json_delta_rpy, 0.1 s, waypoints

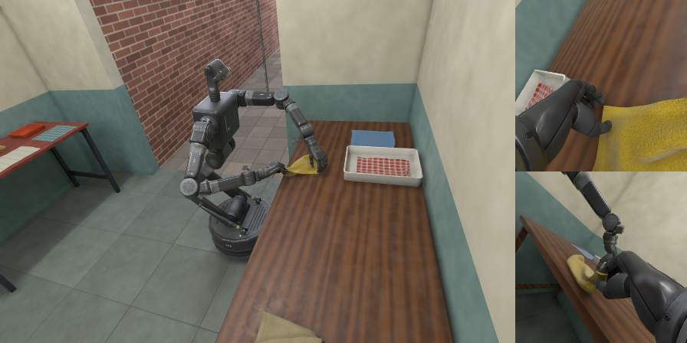R 434 -172 57, 46 54 -71, 50 50 71, 0, tips 19 47 122, 20 59 127, 4 51 123, -12 48 122, -28 51 109. L 612 -83 31, -4 3 -100, -75 67 5, 39, tips 15 -20 124, 21 -73 125, 4 -74 125, -13 -75 122, -27 -77 109. Base. Camera 829 -1388 986, -33 74 -58, 94 31 -13

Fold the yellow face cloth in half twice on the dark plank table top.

{"right": {"position": {"x": -0.9, "y": 0.8, "z": 0.1}, "rotation": {"roll": -0.3, "pitch": 0.5, "yaw": 0.0}, "thumb": {"thumb_x": 0.5, "thumb_y": 24.5, "thumb_z": -14.0}, "index": {"index_x": -0.8, "index_y": -24.2, "index_z": -10.3}, "middle": {"middle_x": 0.5, "middle_y": -5.0, "middle_z": -2.6}, "ring": {"ring_x": 0.0, "ring_y": -0.1, "ring_z": 0.0}, "little": {"little_x": 0.2, "little_y": 1.4, "little_z": 0.0}}, "left": {"position": {"x": -0.3, "y": 0.2, "z": -8.6}, "rotation": {"roll": -0.3, "pitch": -0.3, "yaw": 0.0}, "thumb": {"thumb_x": -0.1, "thumb_y": -0.2, "thumb_z": 0.0}, "index": {"index_x": 0.1, "index_y": -0.7, "index_z": 0.0}, "middle": {"middle_x": 0.0, "middle_y": -0.4, "middle_z": 0.1}, "ring": {"ring_x": 0.0, "ring_y": -0.7, "ring_z": 0.0}, "little": {"little_x": -0.1, "little_y": 0.2, "little_z": 0.0}}, "base": {"forward": 0.9, "left": 0.0, "turn_left": 0.0}}
